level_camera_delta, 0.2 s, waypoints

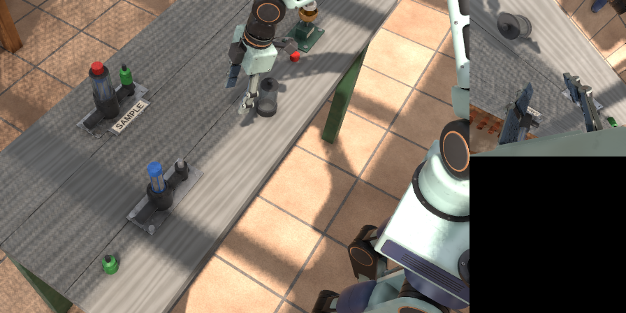R 41 907 814, -18 98 2, 39 9 -92, 71. Base. Camera 1882, 3 82 57, 100 -4 0

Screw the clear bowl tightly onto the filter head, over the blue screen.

R540509548502485491505
